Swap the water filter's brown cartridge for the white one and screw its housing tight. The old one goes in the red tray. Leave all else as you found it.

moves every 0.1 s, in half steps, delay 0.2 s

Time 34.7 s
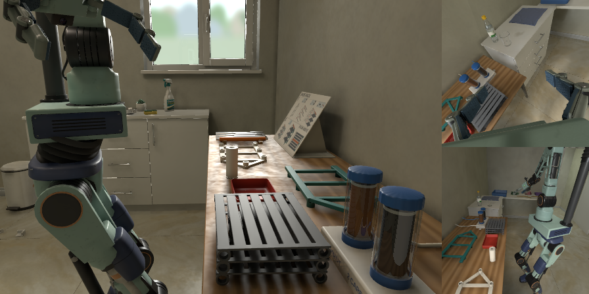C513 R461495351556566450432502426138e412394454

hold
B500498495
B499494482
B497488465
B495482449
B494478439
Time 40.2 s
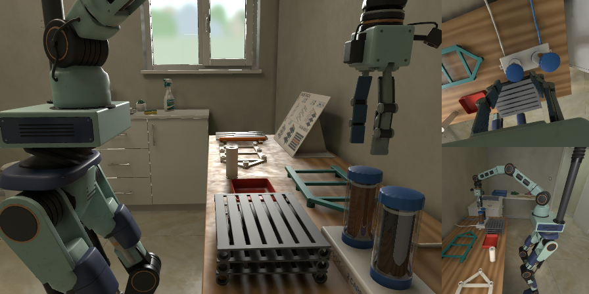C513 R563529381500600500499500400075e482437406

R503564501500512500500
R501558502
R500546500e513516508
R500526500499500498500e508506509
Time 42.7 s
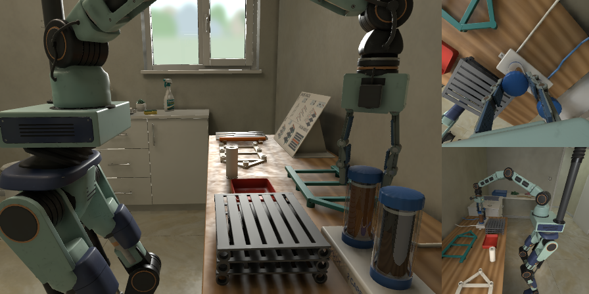C513 R564547382500600500588500452057e484446401

R502498496502388499500
R502498496502388499500
R503498498501388497500
R505498497501388497500e489512476
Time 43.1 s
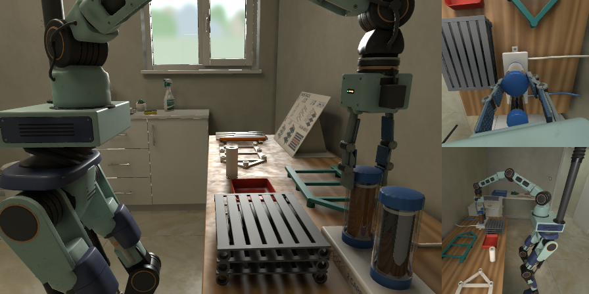C513 R564547382500600500594500534057e483448396

R505498497501388497500
R505498497503388498500
R506498498503386498500
R506498498503386498500
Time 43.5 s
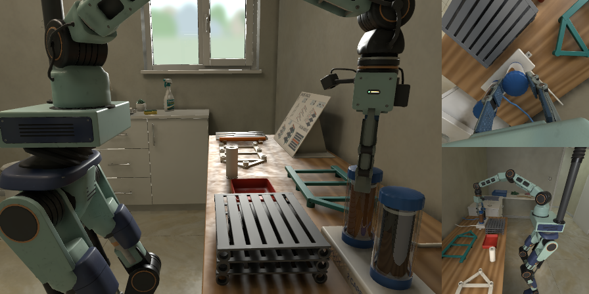C513 R564547382499600499528501596057e481451391

R504498499503388498500e491518475
R504498499503388498500
R504498499504388499500
R504496499504388499500
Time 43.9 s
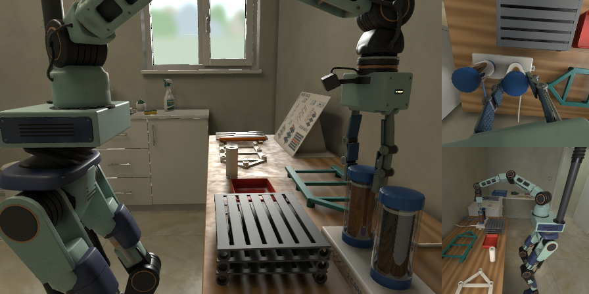C513 R564546382500600498446501584057e479453387

R506496501503388501500
R506494501503386501500e497520488
R506494501502388499500
R503492501502388499500
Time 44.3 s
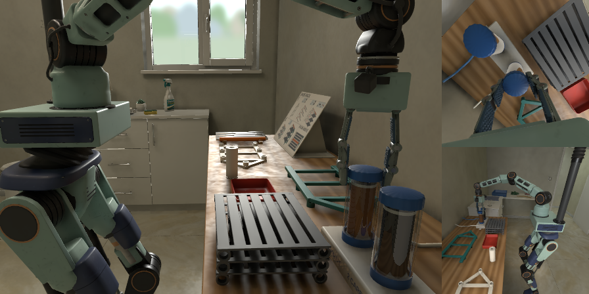C513 R564546381500600499403500525057e479455385

R503492501502388499500
R503490501502386499500e498516489
R503490501501388497500e494514487
R503488501501386497500e495512489
